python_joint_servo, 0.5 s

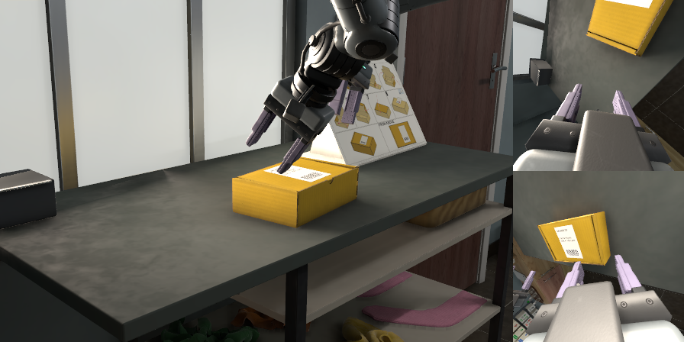R joints 22 31 -66 99 -59 -34 110, 267 -28 171, -11 40 -91, 25 -88 -41, 60. L joints -46 46 -51 113 57 -26 -42, 107 296 159, 57 16 -81, -72 -38 -58, 60. Torso joints 768. Base. Camera -664 906 384, 77 -58 -25, -60 -80 1
right.servo_j([0.386, 0.545, -1.149, 1.731, -1.034, -0.590, 1.919])
right.gripper.move(0.060)
left.servo_j([-0.798, 0.803, -0.894, 1.967, 1.002, -0.460, -0.727])
left.gripper.move(0.060)
torso.move(0.768)
base.move(0.000, 0.000, 0.000)

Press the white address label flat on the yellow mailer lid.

finish()
